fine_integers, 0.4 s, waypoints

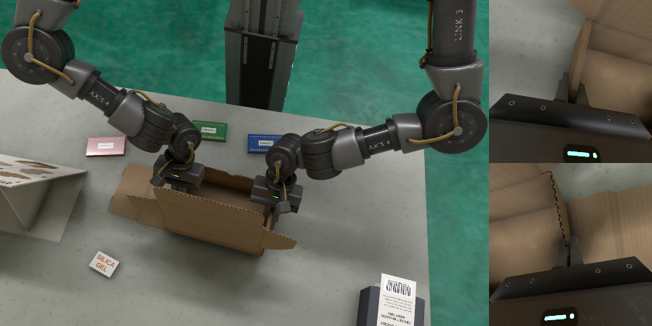R 430 -103 18, 42 -1 -91, -3 -100 -1, 3. L 439 130 32, 47 -2 -88, -3 -100 0, 9. Base. Camera 721 104 943, -42 -7 -90, -22 98 3
42979,-10280,1790,30659,-437,6831,258,43909,12972,3230,30353,-458,7657,905,0,0,0

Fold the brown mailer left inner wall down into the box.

42885,-10250,573,30709,-445,7055,0,44223,13179,1699,30382,-388,7540,825,1,0,-1
